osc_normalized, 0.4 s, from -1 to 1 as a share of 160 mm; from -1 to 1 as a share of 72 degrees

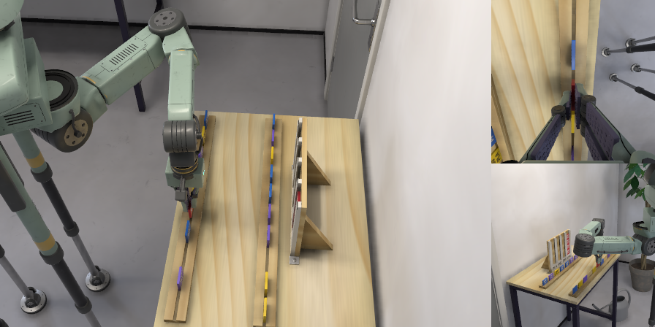R 474 -183 68, 0 0 -100, -92 38 0, 5. Base. Camera 368 -939 1156, 20 59 -78, 95 -32 0

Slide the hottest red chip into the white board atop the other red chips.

[0.125, -0.091, 0.428, -0.002, -0.004, 0.408, 1.00, 0.000, 0.000, 0.000]
